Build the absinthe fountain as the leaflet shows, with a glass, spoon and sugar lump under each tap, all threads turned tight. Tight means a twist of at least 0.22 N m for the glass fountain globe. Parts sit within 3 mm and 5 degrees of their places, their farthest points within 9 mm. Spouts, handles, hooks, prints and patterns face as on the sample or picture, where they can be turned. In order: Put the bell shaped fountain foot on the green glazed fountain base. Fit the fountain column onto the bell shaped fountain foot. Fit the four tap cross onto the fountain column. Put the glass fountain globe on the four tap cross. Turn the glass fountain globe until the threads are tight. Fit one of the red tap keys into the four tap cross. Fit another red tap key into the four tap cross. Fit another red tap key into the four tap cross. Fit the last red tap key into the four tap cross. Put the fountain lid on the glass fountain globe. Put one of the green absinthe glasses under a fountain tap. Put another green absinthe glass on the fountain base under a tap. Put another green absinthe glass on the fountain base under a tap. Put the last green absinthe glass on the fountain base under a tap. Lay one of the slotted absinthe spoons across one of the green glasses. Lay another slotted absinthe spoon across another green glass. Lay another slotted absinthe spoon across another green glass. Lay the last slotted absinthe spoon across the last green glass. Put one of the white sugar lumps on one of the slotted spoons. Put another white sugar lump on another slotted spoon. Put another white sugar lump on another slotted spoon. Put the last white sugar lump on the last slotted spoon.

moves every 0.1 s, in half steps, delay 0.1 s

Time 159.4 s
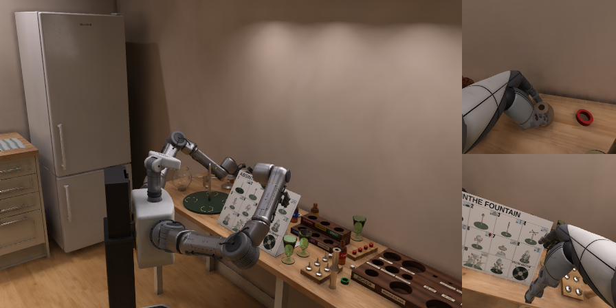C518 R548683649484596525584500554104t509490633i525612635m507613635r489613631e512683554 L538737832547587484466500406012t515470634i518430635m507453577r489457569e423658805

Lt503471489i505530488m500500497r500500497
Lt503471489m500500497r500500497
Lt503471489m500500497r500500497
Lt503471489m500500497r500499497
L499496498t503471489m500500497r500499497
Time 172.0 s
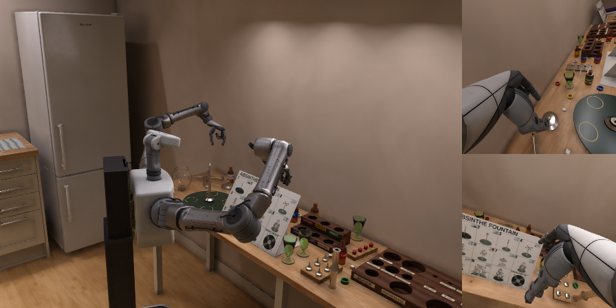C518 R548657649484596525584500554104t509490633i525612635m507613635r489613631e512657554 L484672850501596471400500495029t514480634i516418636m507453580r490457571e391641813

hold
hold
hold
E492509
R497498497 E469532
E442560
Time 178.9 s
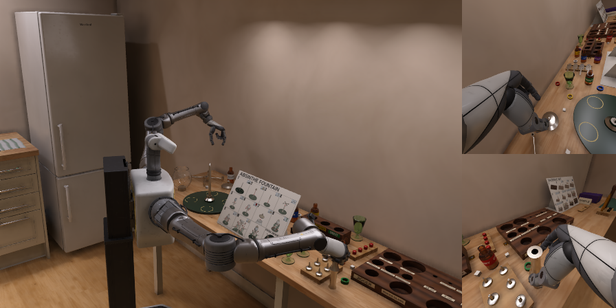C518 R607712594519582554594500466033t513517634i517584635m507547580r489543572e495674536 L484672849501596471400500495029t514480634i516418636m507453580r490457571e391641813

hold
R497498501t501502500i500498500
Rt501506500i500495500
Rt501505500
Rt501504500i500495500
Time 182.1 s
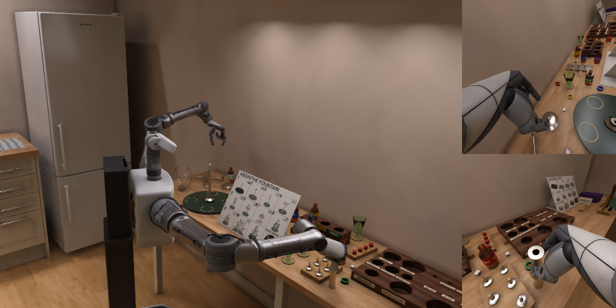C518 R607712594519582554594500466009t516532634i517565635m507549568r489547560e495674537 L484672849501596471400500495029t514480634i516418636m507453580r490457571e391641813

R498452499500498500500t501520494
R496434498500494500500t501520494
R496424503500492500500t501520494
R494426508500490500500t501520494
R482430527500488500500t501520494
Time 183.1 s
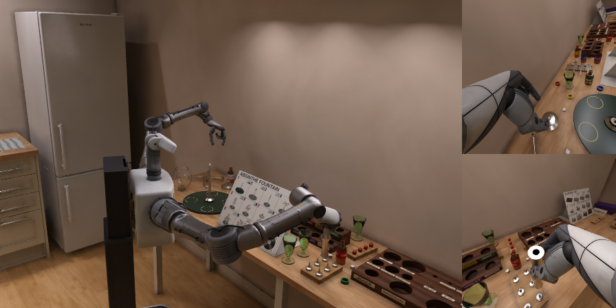C518 R597682611509582556599500484008t516532634i517565635m507549567r489547560e499667540 L484672850501596471400500495029t514480634i516418636m507453580r490457571e391641813

R448464588502484501500t501520494
R447464585500484500500t501520494
R446464587500484500500t501520493
R448464588502484501500t501520493
R448464588502484501500t501520494
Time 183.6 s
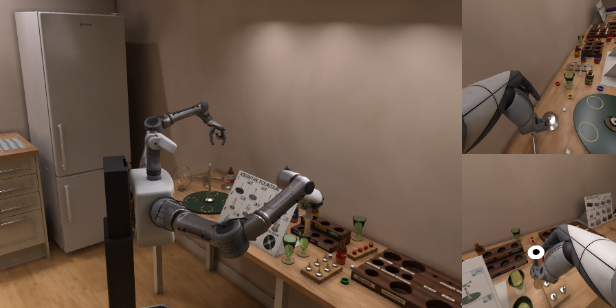C518 R584674633502582557600500497008t516532634i517565635m507549567r489547560e504665544 L484672850501596471400500495029t514480634i516418636m507453580r490457571e391641813

R449466586500484500500t500519494
R448464588500484500500t500519494
R446464587502484501500t500519494
R446464587502484501500t500519494
R449464586501484498500t500519494
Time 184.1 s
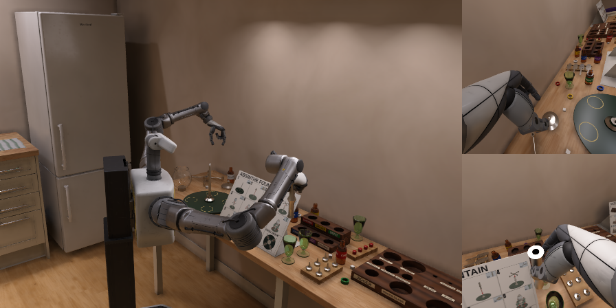C518 R568664660492582557599500513008t516532634i517565635m507549567r489547560e517663558 L484672850501596471400500495029t514480634i516418636m507453580r490457571e391641813

R449464586501484498500t500519494e539478560
R446464587502486501500t500519494
R447464585502486501500t500519494
R447464585500484500500t500519494
R447466585500484500500t500519494
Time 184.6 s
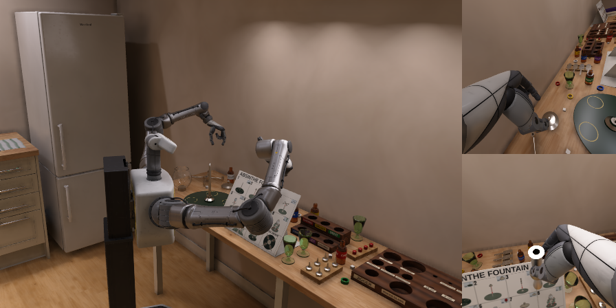C518 R556656682486582555597500525008t516532634i517565635m507549567r489547560e525658572 L484672850501596471400500495029t514480634i516418636m507453580r490457571e391641813

R449466586502486501500t500519494
R447466585502486501500t500519494
R447464585503484499500t500519494
R447464585503484499500t500519494
R449464586500486500500t500519494
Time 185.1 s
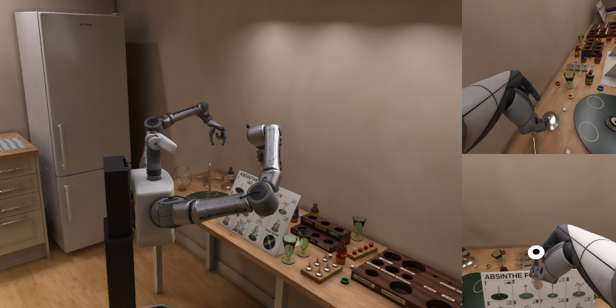C518 R541647706478582553592500539008t516532634i517565635m507549567r489547560e532650594 L484672850501596471400500495029t514480634i516418636m507453580r490457571e391641813

R449464586500486500500t500520494
R447466585503484499500t500520494
R448466583503486499500t500519494
R448464583503486499500t500520493
R447464585503486499500t500520493
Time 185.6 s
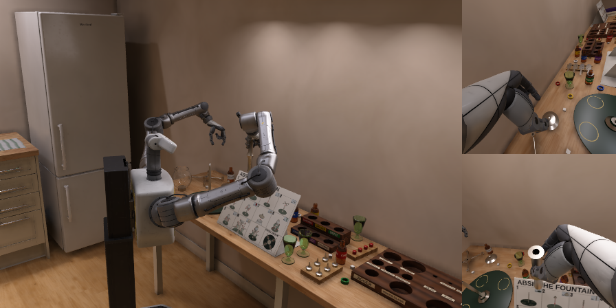C518 R527638731470582549586500552008t516532634i517565635m507549567r489547560e533642619 L484672850501596471400500495029t514480634i516418636m507453580r490457571e391641813

R446466587502484501500t500520494
R444472586502484501500t500519494
R441480584503486499500t500519494
R435488581501486498500t500519494
R430498579500484500500t500519494
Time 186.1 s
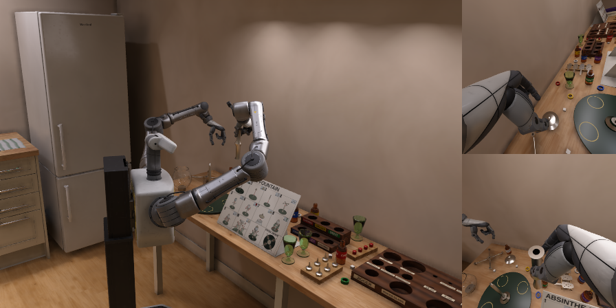C518 R512631755463582544577501564008t516532634i517565635m507549567r489547560e526636644 L484672850501596471400500495029t514480634i516418636m507453580r490457571e391641813

R428512575502484501500t500519494
R428524569502484501500t500519494
R427534563500484500500t500520494
R425542558500484500500t500519494
R428546553502486501500t499520494
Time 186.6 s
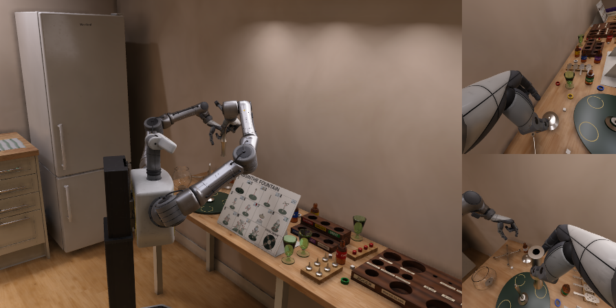C518 R493636776457583536566502575008t516532634i517565635m507549567r489547560e517636664 L484672850501596471400500495029t514480634i516418636m507453580r490457571e391641813

R434544545501488503500t499520493
R447534533499490502500t499520493
R462524521500492500500t499520493
R477512510t499519494
Rt499519494
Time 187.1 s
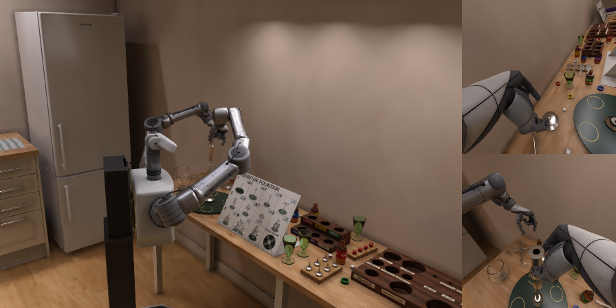C518 R476648788452583530557503582008t516532634i517565635m507549567r489547560e511642676 L484672850501596471400500495029t514480634i516418636m507453580r490457571e391641813

Rt499519494
Rt499519494
Rt499519494
Rt499519494
Rt499519494
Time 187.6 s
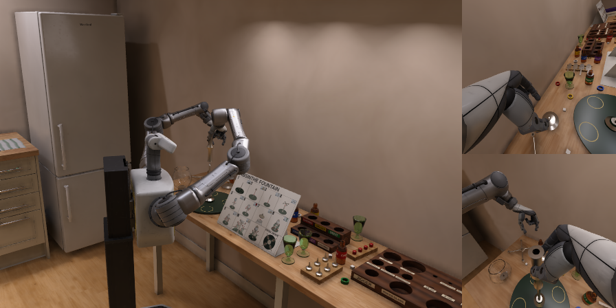C518 R476648789452582531557503582008t516532634i517565635m507549567r489547560e511642676 L484672850501596471400500495029t514480634i516418636m507453580r490457571e391641813

Rt499520494
Rt499520494
R499498493t499520494
Rt499520493
Rt499520493
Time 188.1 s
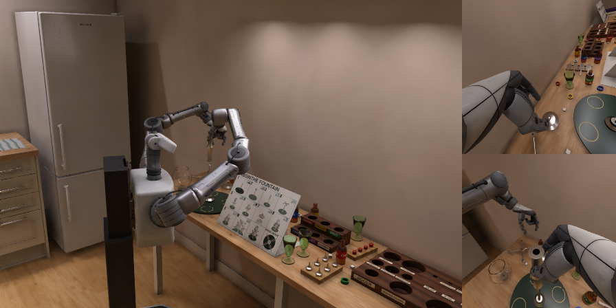C518 R476648788452582531557503582008t516532634i517565635m507549567r489547560e512642676 L484672850501596471400500495029t514480634i516418636m507453580r490457571e391641813

R499496497t499520493
Rt499519494
R497498496t499519494
R497506496t499519494
R497514496503500499500t499519494
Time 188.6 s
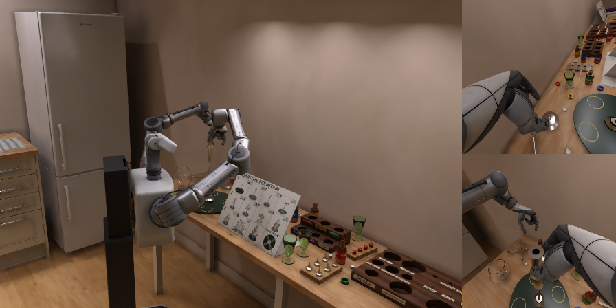C518 R476648788452582531557503582008t516532634i517565635m507549567r489547560e511642676 L484672850501596471400500495029t514480634i516418636m507453580r490457571e391641813

R497518496t499519494
R497520496t499519494
R497522496t499520494
R499524497t499520494
R499528497t499520493
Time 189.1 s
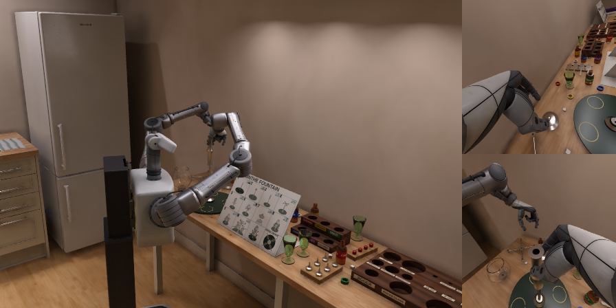C518 R476654788453582532557501582008t516532634i517565635m507549567r489547560e514645675 L484672850501596471400500495029t514480634i516418636m507453580r490457571e391641813

R500536496t499520493
R498552495t499520493
R497568496t498519494
R497576496t498519494
R499578497t498519494
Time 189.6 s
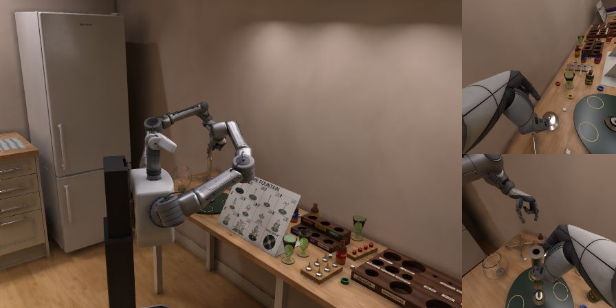C518 R476669788452582532557501582008t516532634i517565635m507549567r489547560e518654674 L484672850501596471400500495029t514480634i516418636m507453580r490457571e391641813

R499578497t498520494
R497576496t498520494
R497574496t498520493e510552503
R500570496t498520493
R499556497t498520493
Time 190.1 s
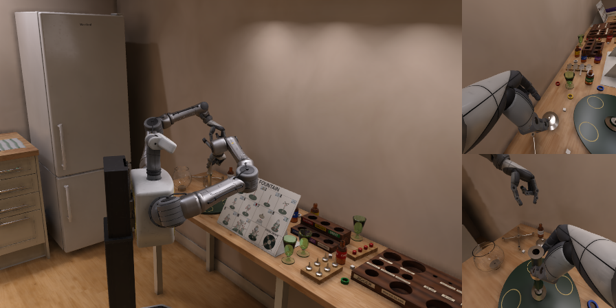C518 R476691788452582532557502582008t516532634i517565635m507549567r489547560e522667673 L484672850501596471400500495029t514480634i516418636m507453580r490457571e391641813

R497538496t498520494
R497524496t498519494
R497516496t498519494
R499508497t498520493
Rt498520493
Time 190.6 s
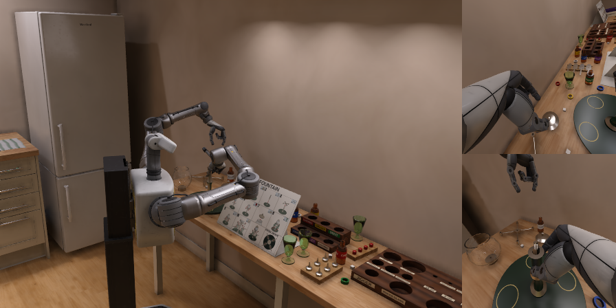C518 R476700788452582532557502582008t516532634i517565635m507549567r489547560e523671673 L484672850501596471400500495029t514480634i516418636m507453580r490457571e391641813

Rt498520493
Rt498519494
Rt498519494
Rt498519494
R497498496t498515495i502486495
Rt499505499i501495499
Rt500499500i500501500
hold
Ri500501500
Rt500499500
Rt500497500i500503500
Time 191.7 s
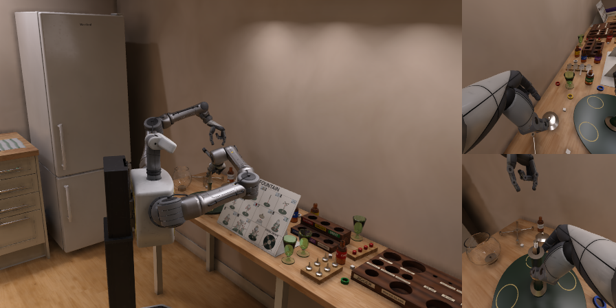C518 R476700788452582532557502582011t515530634i517567636m507549567r489547560e523670673 L484672850501596471400500495029t514480634i516418636m507453580r490457571e391641813

Rt499493500i499509500m500499503r500499503
Rt499493500i499510499m500499505r500497506
Rt499496500m500499508r500497507
Rt500499500i500503500m500499508r500498507
Rt500501500m500500506
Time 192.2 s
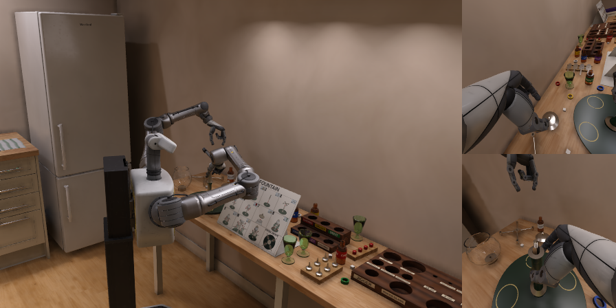C518 R476700788452582531557502582023t514523634i516577635m507547574r489544567e523670673 L484672850501596471400500495029t514480634i516418636m507453580r490457571e391641813

Rm500500502r500500503
Rm500500502
Rr500500501
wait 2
E508500
E531501
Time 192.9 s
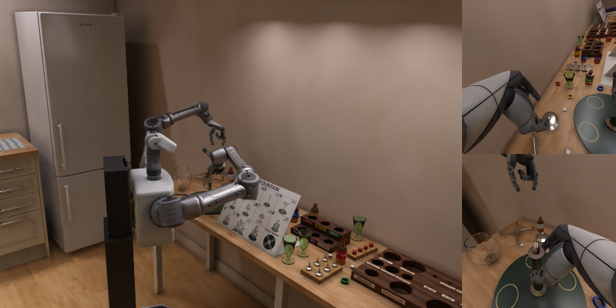C518 R476700788452582531557502582022t514524634i516578635m507547579r489543571e523670673 L484672850501596471400500495029t514480634i516418636m507453580r490457571e391641813

E564501
E594501
E610501
E607502
E584501
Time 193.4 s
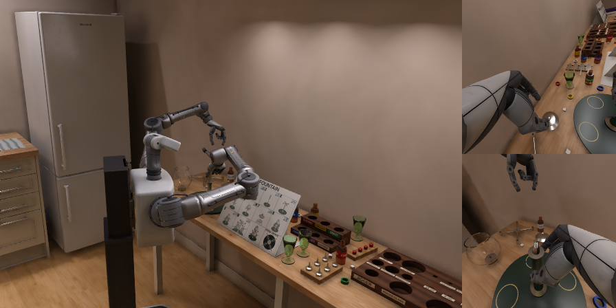C518 R476700788452582531557502582022t514524634i516578635m507547579r489543571e523670673 L484672850501596471400500495029t514480634i516418636m507453580r490457571e391641813

E550501
hold
hold
hold
hold
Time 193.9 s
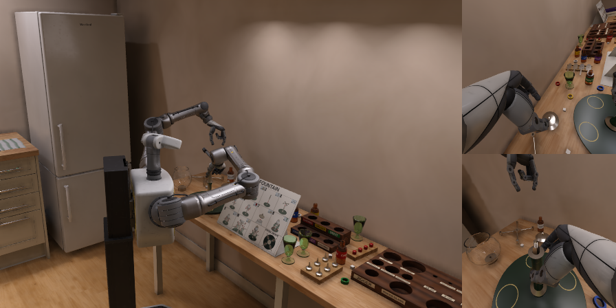C518 R476700788452582531557502582022t514524634i516578635m507547579r489543571e523670673 L484672850501596471400500495029t514480634i516418636m507453580r490457571e391641813

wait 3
Lt499504501i501494501m499500507
Lt498514502i504486502m499493528
Lt496522501i503477501m498465549
Lt497522498i507478498m502442544
Lt498516497i503487498m502446524
Lt499508498i504493499m500468505
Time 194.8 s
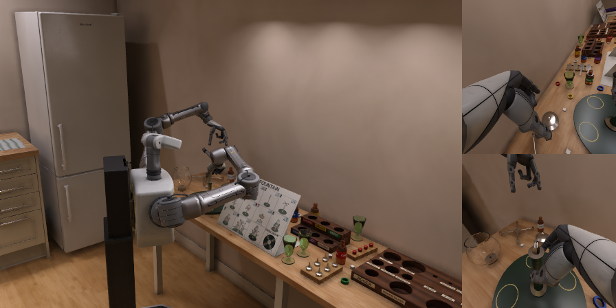C518 R476700788452582531557502582022t514524634i516578635m507547579r489543571e523670673 L484672850501596471400500495078t510502635i522394636m506421630r490457571e391641813

Lm500487500
hold
R500494496 L496502497500498500500t501495501i500502501m500503500
R509482491 L491514504503494501500t501492501i500505500m500508500
R517468485 L484532512505488502500t502490500i500508500m500511500
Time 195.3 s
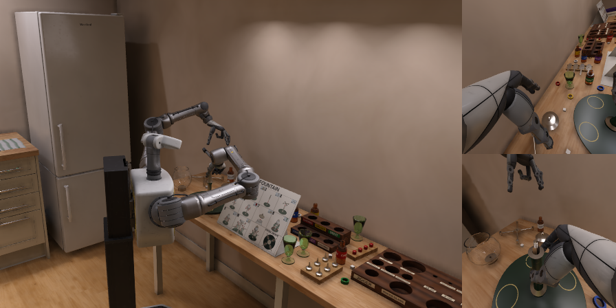C518 R476700788452582532557502582022t514524634i516578635m507547579r489543571e523670673 L484672850501596471400500495104t509509633i525389635m507389635r490457571e391641813

R523454475 L477554525508480503500t502490500i500509500m500511500
R526448463 L471570532511474504500t502490500i500509500m500511500
R521456443499502498500 L468582538513472505500t502490500i500510500m500511500
R516468423499504498500 L466586539514470506500t502491500i500510500m500505500
R510474406497504499500 L466586539516468505500t501496500i500503500m500505500
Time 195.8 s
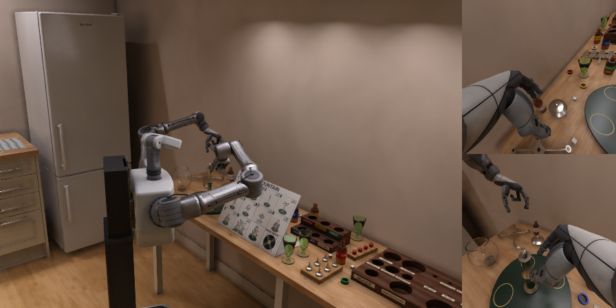C518 R482689778454583532558501581022t514524634i516578635m507547579r489543571e529664661 L477691860503598480404497473067t512491634i525406636m507408635r490457571e378662818

R509478395497504499500 L467588541516468505500t501497500i500504500e464546500
R507482392496504497500 L467590541516468505500t500499500i500501500m500501500e466530494
R506482390496504497500 L467588541516468505500t500490499i500505499m500504499r500500498
R507482392495504498500 L470580539513470505500t500499500i500501500m500501500r499500500
R507482392495504498500 L474570533511474504500i500501500r500500501
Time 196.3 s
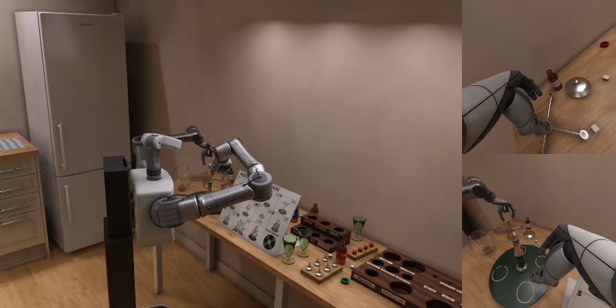C518 R485684753457584533562501579022t514524634i516578635m507547579r489543571e535659642 L470713871502600493415498447057t513485634i525411635m507412635r490457571e370671818

R507482392496504497500 L480550523508482503500
R506482390496504497500 L486530513505490502500
R506482390497506499500 L491512504505496502500
R507482392496506500500 L496500500503498501500
R507482392495504498500
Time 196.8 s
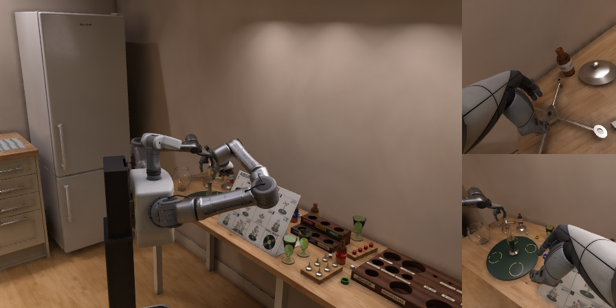C518 R487679721461585534567501574022t514524634i516578635m507547579r489543571e537655611 L465725877500600500424500435057t513486634i525412636m507412635r489457572e368673817

R507482392496504497500
R507482392496504497500
R507482392496504497500
R507482392496504497500
R507482392496504500500
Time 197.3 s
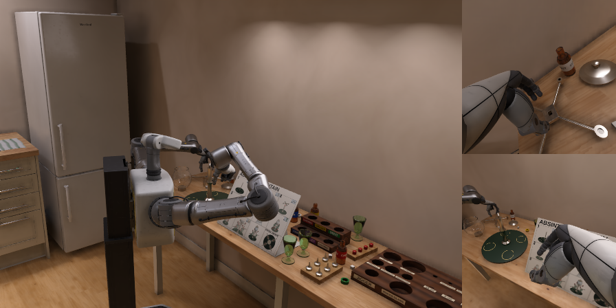C518 R490675695465587534570500571022t514524634i516578635m507547579r489543571e531655587 L465725878500600499424500435057t513486634i525412636m507412635r489457572e368673817

R507482392496504500500
R507482392497504499500e421512380
R507482392496504497500
R507482396497504499500
R506486417497504499500
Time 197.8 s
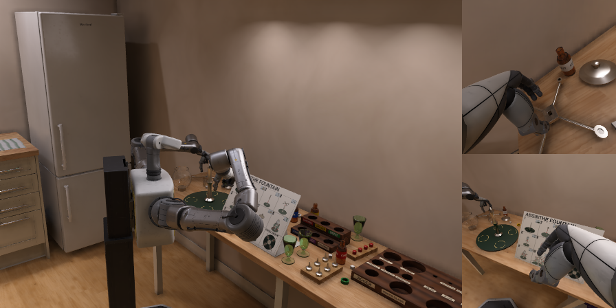C518 R492670666468588534573500568022t514524634i516578635m507547579r489543571e512658554 L465725877500600499424500435057t513486634i525412636m507412635r489457572e368673817

R505490437e413496436
R504490445497502499500e405486442
R504490445e417498454
R501490444497502499500e472536474
R502492441497502499500e518570491
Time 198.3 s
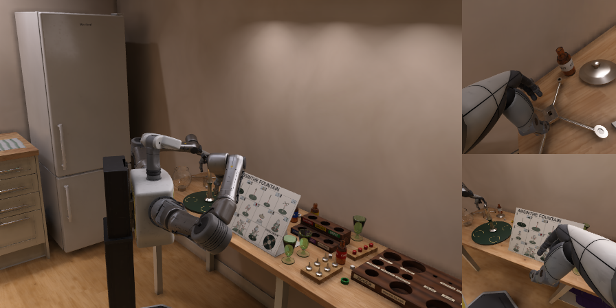C518 R493667647470589533576500566022t514524634i516578635m507547579r489543571e486661534 L465725878500600499424500435057t513486634i525412636m507412635r489457572e368673817

R508492443498504501500e528572498
R505494451e517554498
R500494464
R497498481499500498500
hold
